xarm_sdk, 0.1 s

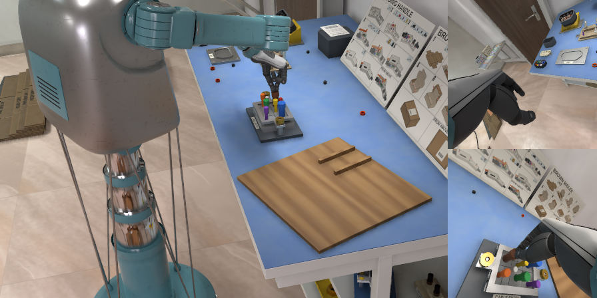R 489 -143 106, 1 0 -100, 66 -75 0, 0, tips 13 41 125, 17 50 125, 6 44 68. L 377 499 248, 0 0 -100, -87 -50 0, 26, tips 15 -18 124, 15 -75 125, 7 -43 74. Base. Camera -668 -1409 949, 51 69 -52, 77 -63 -8
right.set_servo_cartesian([488.6, -143.0, 106.5, 179.7, -0.7, 41.1])
right.set_gripper_position(0)
right.move_thumb(13.0, 40.6, 124.7)
right.move_index(16.8, 50.4, 125.3)
right.move_middle(6.3, 43.8, 68.5)
left.set_servo_cartesian([376.6, 498.9, 248.1, -179.9, -0.1, -60.1])
left.set_gripper_position(232)
left.move_thumb(14.7, -18.1, 124.2)
left.move_index(14.9, -75.1, 125.3)
left.move_middle(6.6, -43.3, 74.4)
base.move(0.0, 0.0, 0.0)

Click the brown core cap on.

right.set_servo_cartesian([485.7, -145.5, 88.5, 179.9, 0.0, 41.1])
right.move_thumb(15.1, 42.8, 124.8)
right.move_index(17.0, 49.6, 125.4)
right.move_middle(6.3, 43.9, 72.5)
left.set_servo_cartesian([378.4, 498.5, 247.6, -180.0, 0.0, -60.1])
